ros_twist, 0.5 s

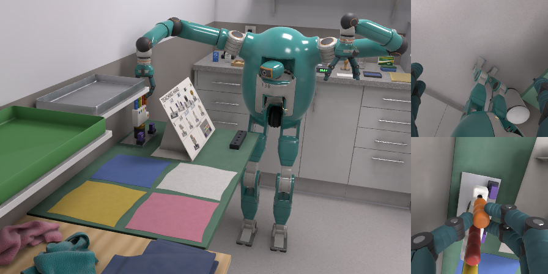R 417 -591 208, -1 -1 -100, -23 97 -1, 10, tips 0 -15 145, 12 14 147, -12 12 146. L 340 296 354, 0 0 -100, 50 -87 0, 126, tips 0 75 145, 12 -74 147, -12 -74 147. Base. Camera 2300 161 776, -91 -22 -36, -24 97 3

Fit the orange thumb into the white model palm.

right_twist: {linear: {x: 0.002, y: -0.001, z: -0.011}, angular: {x: -0.01, y: -0.01, z: 0.02}}
right_gripper: {position: 0.000}
right_thumb: {thumb_x: 0.000, thumb_y: 0.000, thumb_z: 0.000}
right_index: {index_x: 0.000, index_y: 0.000, index_z: 0.000}
right_middle: {middle_x: 0.000, middle_y: 0.000, middle_z: 0.000}
left_twist: {linear: {x: 0.000, y: 0.000, z: 0.000}, angular: {x: 0.00, y: 0.00, z: 0.00}}
left_gripper: {position: 0.126}
left_thumb: {thumb_x: 0.000, thumb_y: 0.000, thumb_z: 0.000}
left_index: {index_x: 0.000, index_y: 0.000, index_z: 0.000}
left_middle: {middle_x: 0.000, middle_y: 0.000, middle_z: 0.000}
cmd_vel: {linear: {x: 0.000, y: 0.000}, angular: {z: 0.000}}
